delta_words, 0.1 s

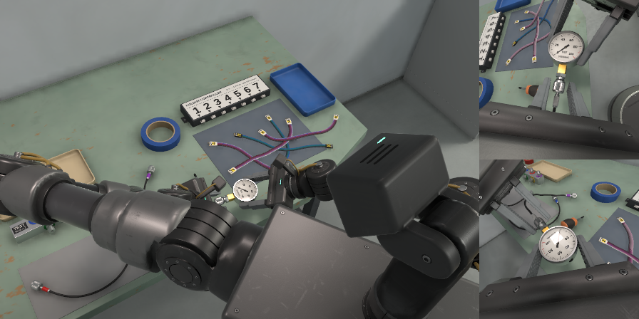R 78 1025 709, -82 55 18, 12 -15 98, 62. L 8 1028 680, 45 70 56, 37 42 -83, 31. Camera 1124, 5 78 62, 100 -6 0

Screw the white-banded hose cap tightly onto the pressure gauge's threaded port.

R right 1 away 1 tipaway 0 close 10 L right 1 down 1 tipnear 6 tipright 3
